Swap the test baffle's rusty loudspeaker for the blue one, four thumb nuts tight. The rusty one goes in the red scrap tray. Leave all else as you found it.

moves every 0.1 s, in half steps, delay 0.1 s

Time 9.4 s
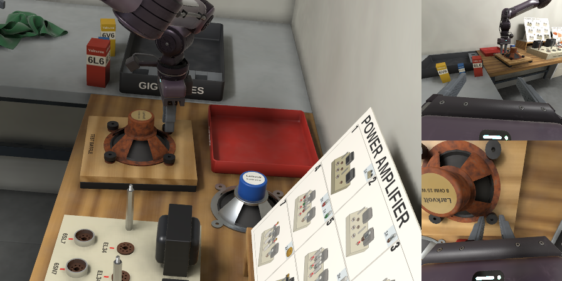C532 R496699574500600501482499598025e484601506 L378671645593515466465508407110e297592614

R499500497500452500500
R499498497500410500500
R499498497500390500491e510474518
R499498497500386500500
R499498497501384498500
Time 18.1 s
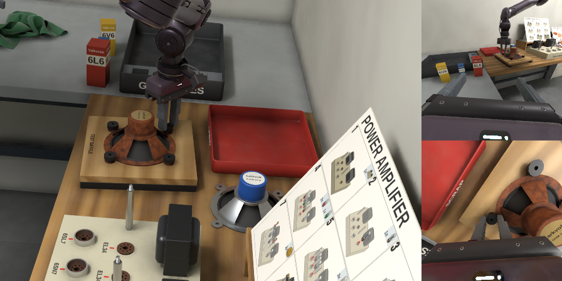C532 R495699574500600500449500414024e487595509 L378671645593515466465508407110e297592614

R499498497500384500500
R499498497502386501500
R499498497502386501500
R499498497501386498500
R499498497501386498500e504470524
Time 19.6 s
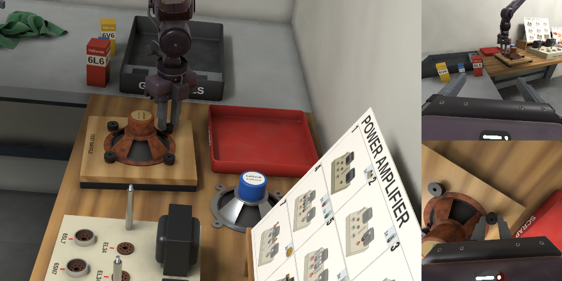C532 R495699574500600500576500565024e490577520 L378671645593515466465508407110e297592614

R499498497500500500510
R499498497500500500506
hold
hold
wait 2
R501498498502526501500
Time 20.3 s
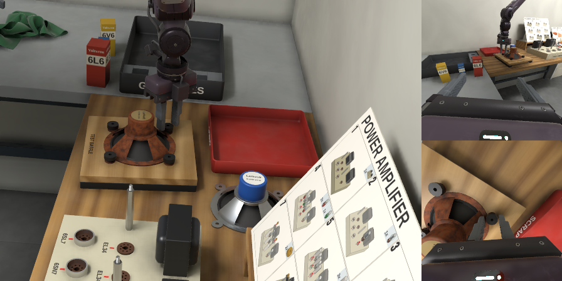C532 R495699574500600500576500565030e489577520 L378671645593515466465508407110e297592614

R501496498502572501500
R500496496500604500500
R500498496500614500500
R499500494500614500500
R500500496500614500500
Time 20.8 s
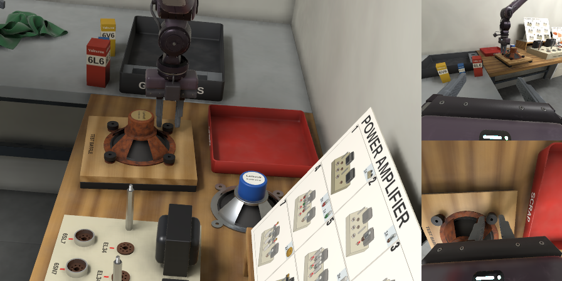C532 R495698574500600500600500491030e490584514 L378671645593515466465508407110e297592614

R499498497500614500500
R499498497500614500500e493522496
R499500497500614500500
R499500497500614500500
R500500496500614500500
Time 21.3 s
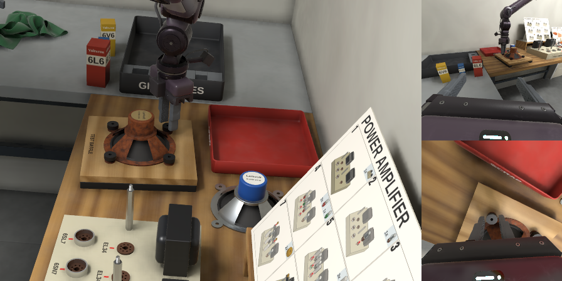C532 R495698574500600500548500412030e489589511 L378671645593515466465508407110e297592614

R499498497500614500500
R499498497502614501500
R499498497502614501500
R499500497500616500500
R499500497499616502500
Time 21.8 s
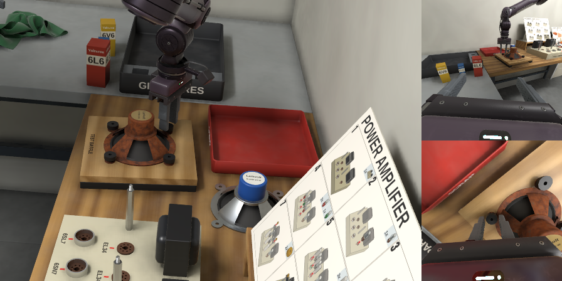C532 R496698574500600501436500423030e486598507 L378671645593515466465508407110e297592614

R498500499500614500500
R499498497500614500500e490516501
R499498497500614500500
R499498497500614500500
R498500496500614500500
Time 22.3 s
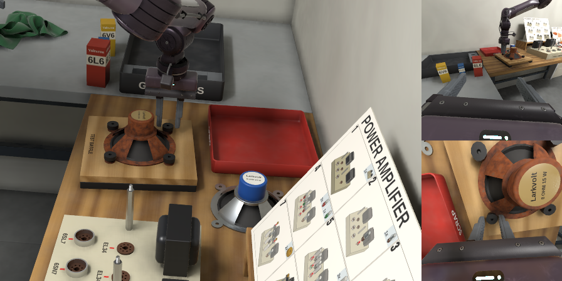C532 R495698574500600500402500522030e483604505 L378671645593515466465508407110e297592614

R500500496500614500500
R499502497500614500500
R498502499500614500500
R499502497502588501500
R499500497502542501500
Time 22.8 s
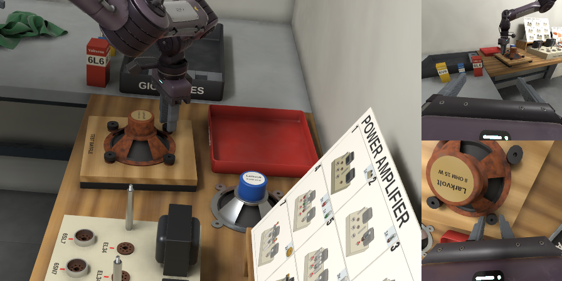C532 R495699574500600500472500596030e478610504 L378671645593515466465508407110e297592614

hold
hold
hold
R502498497500500500486
hold
R499498497
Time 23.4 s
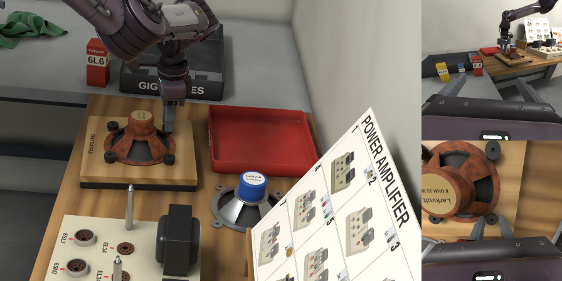C532 R496699574499600500482500598030e478610504 L378671645593515466465508407110e297592614

hold
hold
hold
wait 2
R499498497500474500500
R499498497500428500500
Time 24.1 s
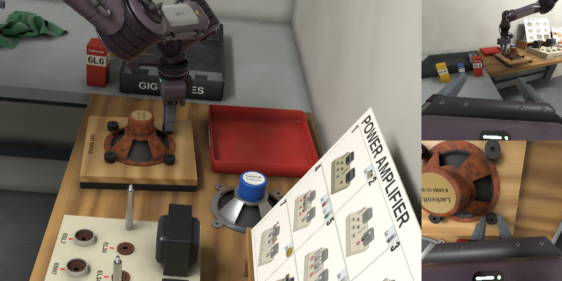C532 R496699574500600500474500597025e478610504 L378671645593515466465508407110e297592614

R499498497500396500500e519474512
R499498497501386498500
R499498497500386500500
R499498497500386500500
R499498497500384500500
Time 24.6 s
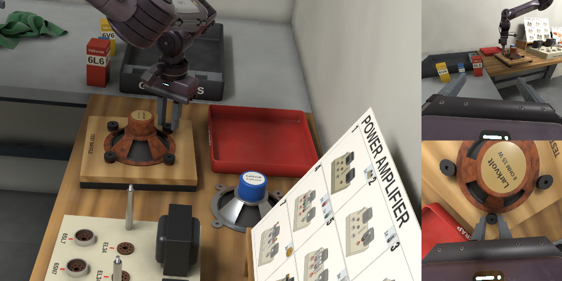C532 R496699574500600500404500526025e483603506 L378671645593515466465508407110e297592614

R500498496500384500500
R500498496500386500500
R500498496500386500500
R500498496500386500500e512472515
R500498496500386500500
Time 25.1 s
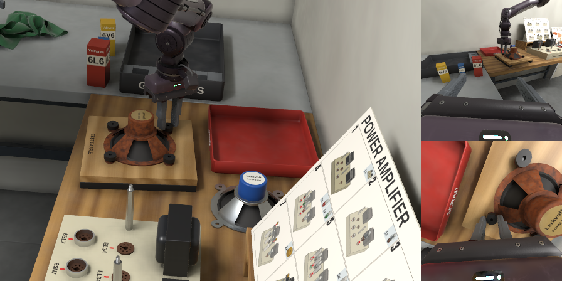C532 R495699574500600500432500426025e486597508 L378671645593515466465509407110e297592614

R502498497500386500500
R501498498501386498500
R501498498501386498500
R501498498500384500500
R501498498500384500500
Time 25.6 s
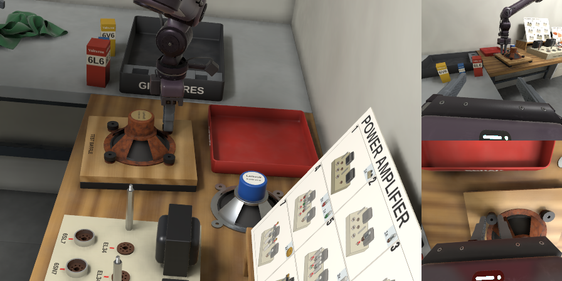C532 R495699574500600500534500406025e489591511 L378671645593515466465509407110e297592614

R501498498503386499500e505470518
R501498498503386499500
R501498498500386500500
R501498498500386500500
R501498498503386499500
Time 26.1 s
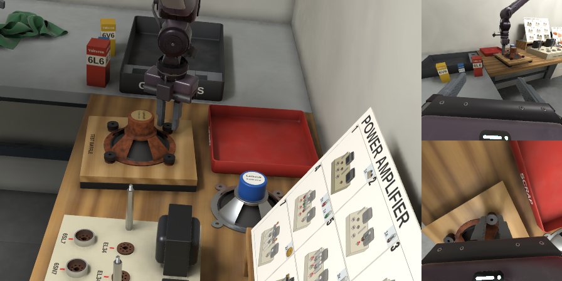C532 R495699574500600500599500487025e490583516 L378671645593515466465508407110e297592614

R501498498503386499500
R501498498500386500500
R501498498500412500500
R499498497500458500500
hold
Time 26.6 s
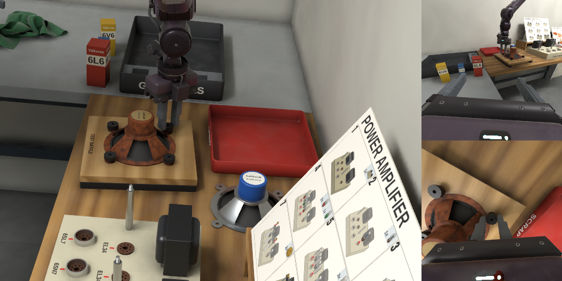C532 R496699574500600500576500565025e490577520 L378671645593515466465508407110e297592614

hold
R499498497500500500510
R499498497500500500506
hold
hold
hold
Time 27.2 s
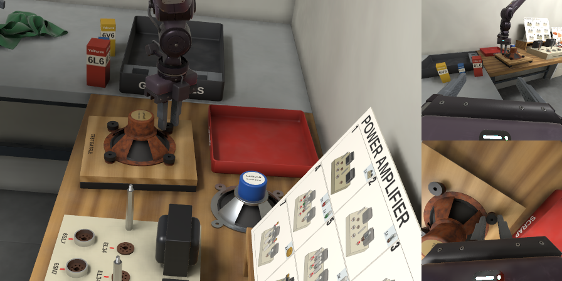C532 R496699574500600500576500565034e490577520 L378671645593515466465508407110e297592614

hold
hold
hold
R499498497500508500500
R499498497500548500500
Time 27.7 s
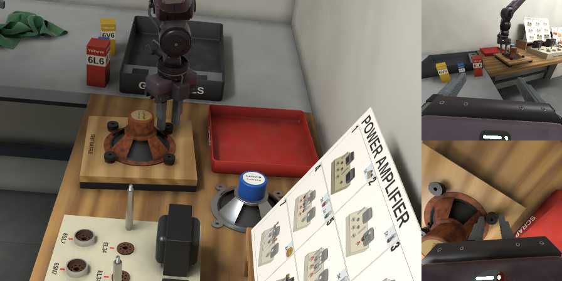C532 R495699574500600500576500564031e490577520 L378671645593515466465508407110e297592614

R499498497500592500500
R500498496500612500500
R500498496500614500500
R499498497500614500500
R499498497500614500500
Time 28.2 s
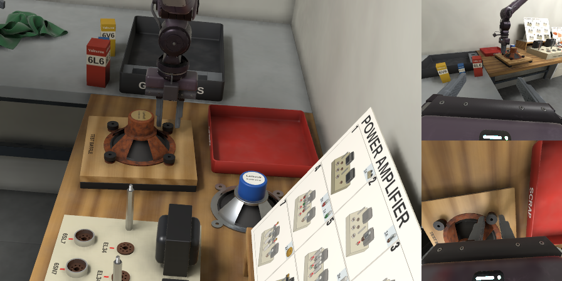C532 R495698574500600500598500480031e490584514 L378671645593515466465508407110e297592614

R499500497500614500500
R499500497500614500500
R499500497500614500500
R499498497500614500500
R499498497500614500500
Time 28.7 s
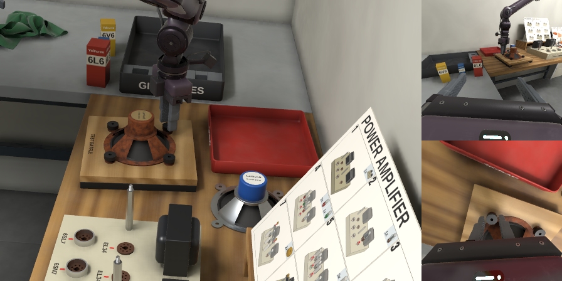C532 R495698574500600500528500404031e488592510 L378671645593515466465508407110e297592614

R499500497500614500500
R499500497500614500500
R499498497500614500500
R499498497500614500500
R499500497500614500500e489518502
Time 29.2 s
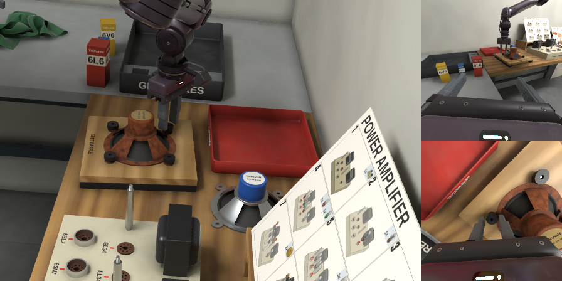C532 R496698574500600500428500431031e486599506 L378671645593515466465508407110e297592614

R499500497500614500500
R499498497500614500500
R499498497500616500500
R499498497500616500500
R499500497500614500500
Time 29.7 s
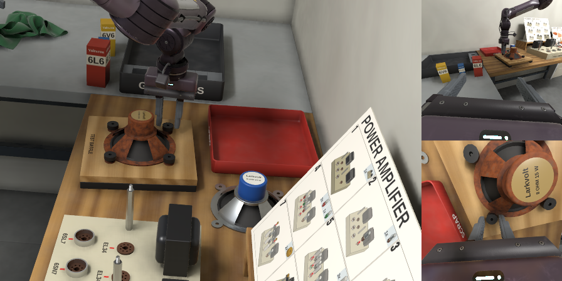C532 R496698574500600500405500533031e482605505 L378671645593515466465508407110e297592614

R499502497502614501500
R499502497502614501500
R499502497500606500500
R499500497500566500500e493506507
R499498497500522500500
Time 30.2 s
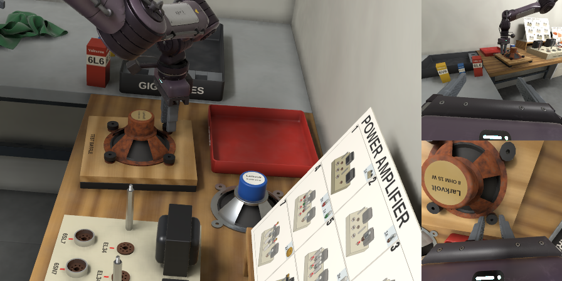C532 R495699574500600500478500598031e478610504 L378671645593515466465508407110e297592614

hold
hold
R499500497500500500486
hold
hold
hold
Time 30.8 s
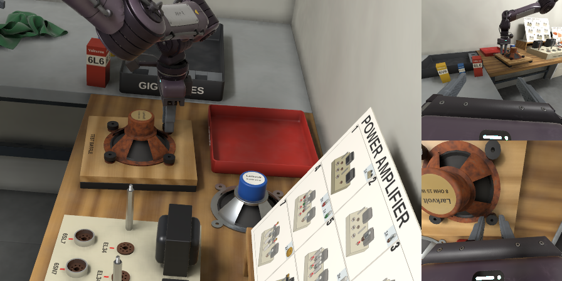C532 R495699574500600500482500598031e478610504 L378671645593515466465509407110e297592614

hold
hold
hold
R499498497502500501492
R499498497500492500500
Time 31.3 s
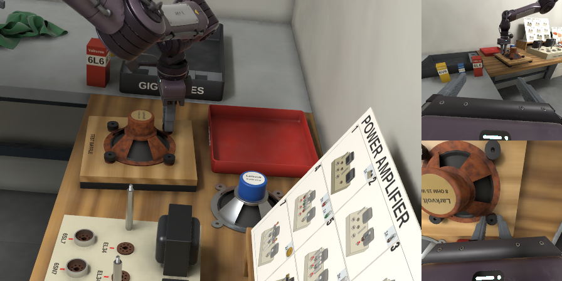C532 R495699574500600500482500598023e478610504 L378671645593515466465508407110e297592614

R499498497500450500500
R499498497502408501500
R499498497502390501500
R499498497501386498500
R499498497501386498500
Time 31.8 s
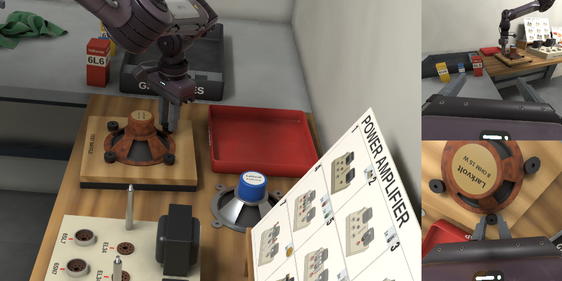C532 R495699574500600500417500556023e481606505 L378671645593515466465508407110e297592614

R499498497500386500500
R499498497500384500500
R499498497500384500500
R499498497500386500500e514472516
R499498497500386500500
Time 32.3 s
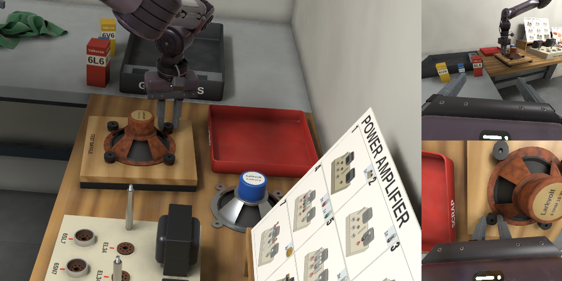C532 R496699574500600500412500452023e485599507 L378671645593515466465509407110e297592614

R499498497500386500500
R499498497500386500500
R499498497500386500500
R499498497500386500500
R499498497500384500500
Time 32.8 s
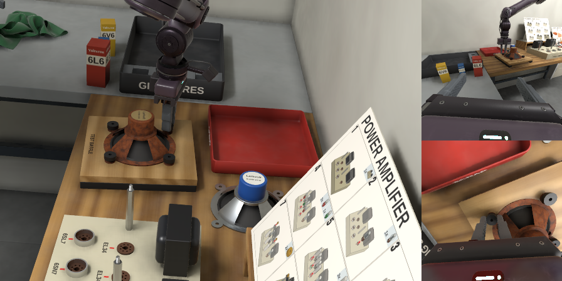C532 R496699574500600500501500400023e488593510 L378671645593515466465508407110e297592614

R499498497500384500500
R499498497500386500500
R499498497500386500500e503470521
R499498497500386500500
R499498497500386500500
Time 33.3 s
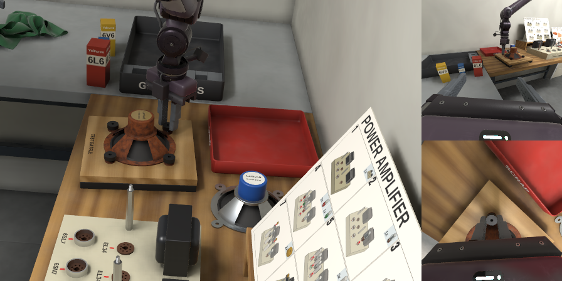C532 R496699574500600500590500455023e490586514 L378671645593515466465508407110e297592614

R499498497500386500500
R499498497500386500500
R499498497500386500500
R499498497500394500500
R499498497500434500500
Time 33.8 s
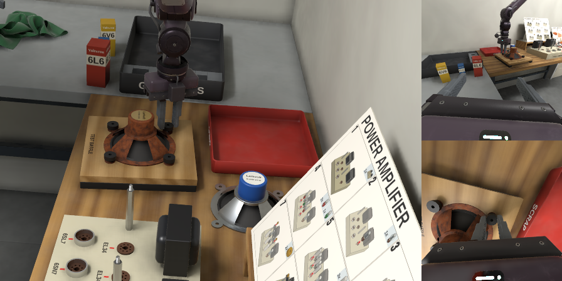C532 R495699574500600500582500557023e490579519 L378671645593515466465508407110e297592614

R499498497500476500500
hold
hold
R499498497500500500510
R499498497500500500507
hold
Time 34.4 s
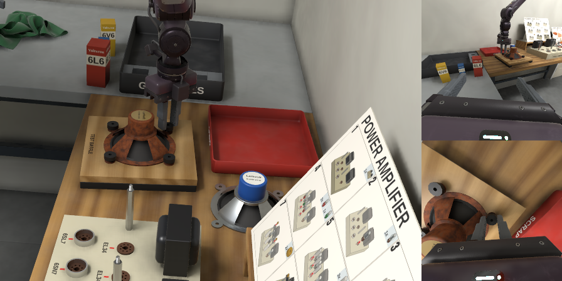C532 R495699574500600500576500565023e490578519 L378671645593515466465508407110e297592614

hold
R500498496500508500500
R499498497500550500500
R499498497500592500500
R500498496500610500500
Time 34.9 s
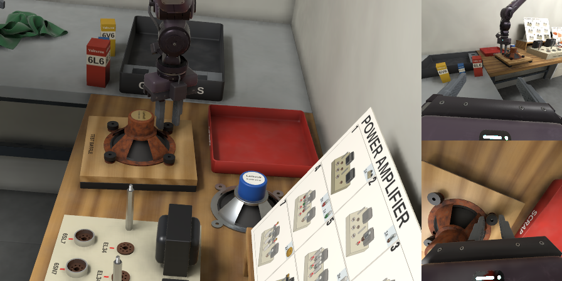C532 R495699575500600500594500534030e490581517 L378671645593515466465508407110e297592614

R500498496500614500500
R500498496500614500500
R502498497500614500500e495522490
R499500497500614500500
R499498497500616500500
